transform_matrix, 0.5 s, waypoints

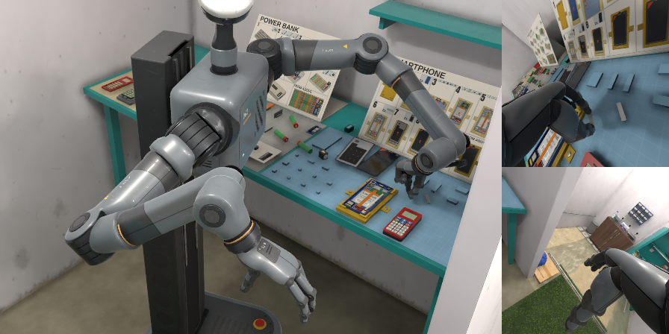R 351 -495 253, 0 0 -100, 100 0 0, 96, tips 17 -13 122, 29 106 123, 6 107 125, -18 107 121. L 557 216 39, 0 0 -100, 56 -83 0, 8, tips 16 -30 123, 25 -64 125, 6 -45 63, -13 -42 57. Base. Camera 519 -1188 1026, -25 78 -57, 95 32 2
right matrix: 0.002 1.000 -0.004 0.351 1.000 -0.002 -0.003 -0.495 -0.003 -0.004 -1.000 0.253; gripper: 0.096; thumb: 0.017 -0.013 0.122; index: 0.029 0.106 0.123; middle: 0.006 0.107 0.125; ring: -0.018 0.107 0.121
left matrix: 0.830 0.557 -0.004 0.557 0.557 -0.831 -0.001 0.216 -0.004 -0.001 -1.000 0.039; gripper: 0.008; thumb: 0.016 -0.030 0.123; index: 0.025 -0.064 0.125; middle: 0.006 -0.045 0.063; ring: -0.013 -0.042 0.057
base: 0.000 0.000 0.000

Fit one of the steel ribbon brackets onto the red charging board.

right index: 0.029 0.106 0.124
left matrix: 0.426 0.905 0.002 0.471 0.905 -0.426 -0.002 0.145 -0.001 0.003 -1.000 0.051; gripper: 0.000; thumb: 0.018 -0.041 0.120; index: 0.024 -0.052 0.121
